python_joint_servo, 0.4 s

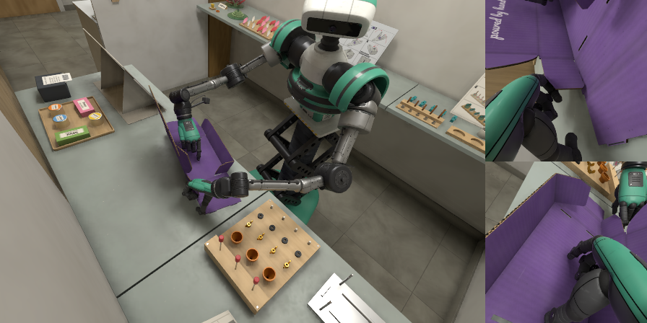R joints 58 18 -43 68 75 -81 -60, 561 -42 835, 1 0 -100, 0 100 0, 61, tips 14 -5 124, 15 98 125, 6 43 74, -10 40 66, -22 39 59. L joints 44 33 -27 78 68 -54 -80, 659 212 844, 57 7 -82, -22 97 -7, 32, tips 16 -15 107, 16 -80 107, 7 -44 74, -10 -40 66, -21 -39 60. Torso joints 237. Base. Camera 779 671 1574, -37 -57 -73, -89 45 11
right.servo_j([1.020, 0.308, -0.747, 1.179, 1.306, -1.414, -1.055])
right.gripper.move(0.061)
right.move_thumb(0.014, -0.005, 0.124)
right.move_index(0.015, 0.098, 0.125)
right.move_middle(0.006, 0.043, 0.074)
right.move_ring(-0.010, 0.040, 0.066)
right.move_little(-0.022, 0.039, 0.059)
left.servo_j([0.763, 0.572, -0.466, 1.353, 1.195, -0.946, -1.399])
left.gripper.move(0.032)
left.move_thumb(0.016, -0.015, 0.107)
left.move_index(0.016, -0.080, 0.107)
left.move_middle(0.007, -0.044, 0.074)
left.move_ring(-0.010, -0.040, 0.066)
left.move_little(-0.021, -0.039, 0.060)
torso.move(0.237)
base.move(0.000, 0.000, 0.000)

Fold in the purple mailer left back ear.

right.servo_j([1.010, 0.307, -0.749, 1.169, 1.302, -1.403, -1.061])
right.gripper.move(0.046)
right.move_thumb(0.015, 0.002, 0.125)
right.move_index(0.015, 0.094, 0.127)
right.move_ring(-0.010, 0.040, 0.065)
right.move_little(-0.021, 0.039, 0.059)
left.servo_j([0.662, 0.648, -0.445, 1.526, 1.297, -0.999, -1.509])
left.gripper.move(0.030)
left.move_index(0.016, -0.078, 0.108)
left.move_middle(0.006, -0.044, 0.075)
torso.move(0.236)
